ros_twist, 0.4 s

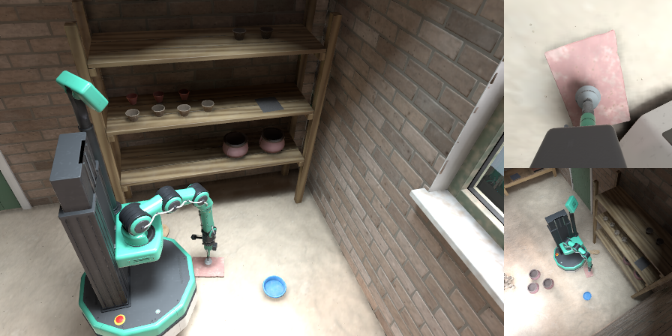R 369 145 43, -6 -6 -100, -42 -91 8, 40. Camera 227 -1022 1847, 23 71 -67, 96 -26 5

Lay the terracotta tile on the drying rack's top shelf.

twist: {linear: {x: 0.000, y: 0.000, z: -0.021}, angular: {x: 0.00, y: 0.00, z: 0.00}}
gripper: {position: 0.040}
